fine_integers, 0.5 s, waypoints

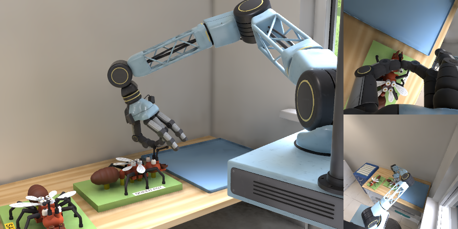R 708 -69 909, -25 -32 -91, -93 -18 31, 0, tips 0 -13 158, 30 96 176, 0 8 161, -30 95 176. Camera -353 921 1361, 69 -69 -23, -71 -70 -2
70750,-6936,90864,21354,-16927,69,0,0,-1251,15815,3034,9557,17609,0,800,16069,-3034,9544,17623

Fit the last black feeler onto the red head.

70758,-6973,90623,21279,-16914,108,0,0,-850,15609,3034,9457,17609,0,204,15764,-3034,9539,17628
